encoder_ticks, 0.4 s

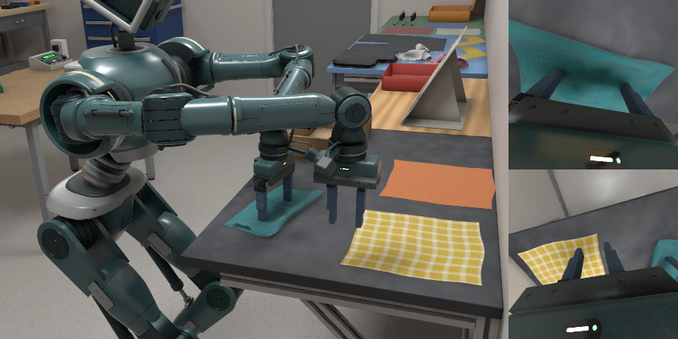R joints 102 26 -103 58 -77 89 -59, 598 -204 883, 0 0 -100, -100 -1 0, 38. L joints 94 12 -102 100 92 -79 77, 393 -17 793, 0 0 -100, -17 -99 0, 108. Torso joints 264. Base. Camera 800 -1125 1358, -35 86 -37, 93 37 -4
3204,2339,874,2713,1176,3058,1376,38,3122,2188,893,3182,3100,1151,2927,108,264,0,0,2048

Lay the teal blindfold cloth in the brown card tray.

3204,2336,874,2707,1176,3059,1373,38,3112,2188,887,3177,3095,1159,2922,102,263,0,0,2048
